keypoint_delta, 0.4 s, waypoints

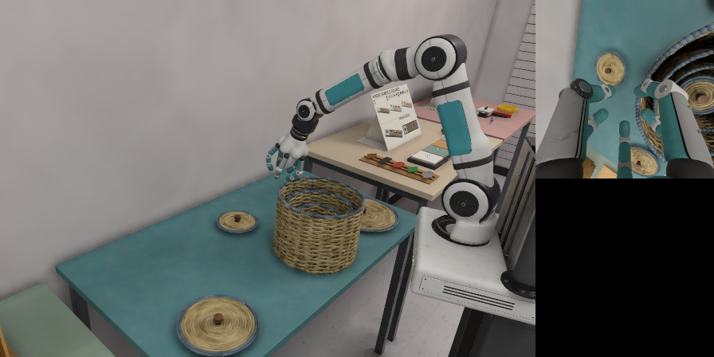R 86 594 1332, -28 93 22, 23 29 -93, 54, tips 0 -35 147, 33 -11 146, 20 28 147, -21 28 147, -33 -11 146. Base. Camera 1621, 3 43 90, 100 -7 0

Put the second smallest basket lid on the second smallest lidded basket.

R416526544494499500497501501t500500500i500500500m500500500r500500500l500501500 B500500500
